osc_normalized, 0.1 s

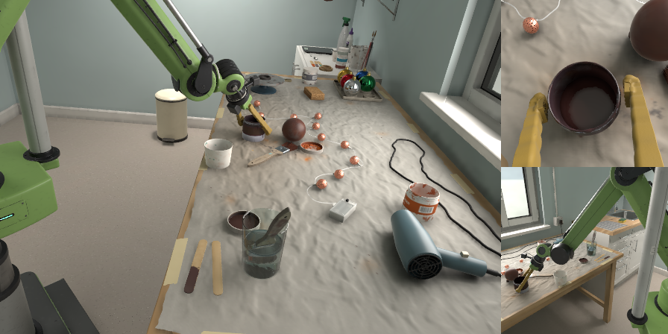R 189 814 39, -14 62 -77, 98 21 -1, 95. Camera 1029 -35 530, -62 62 -48, 68 73 7

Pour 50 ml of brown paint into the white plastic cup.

[0.000, 0.000, 0.000, 0.000, 0.000, 0.000, -0.58]
